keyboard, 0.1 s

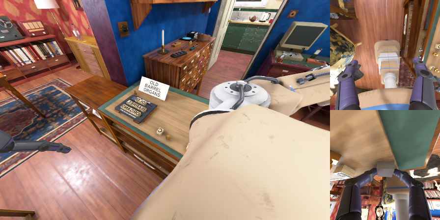R 217 580 211, -47 83 -31, 57 1 -82, 34, tips 0 -25 146, 0 26 147. L -297 272 65, 0 100 0, 53 0 85, 126, tips 0 75 146, 0 -74 147. Base. Head -58 45. Camera 611, 0 71 70, 100 0 0

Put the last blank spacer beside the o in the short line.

R> x18 thumb 0 4 -1 index 0 -7 -2
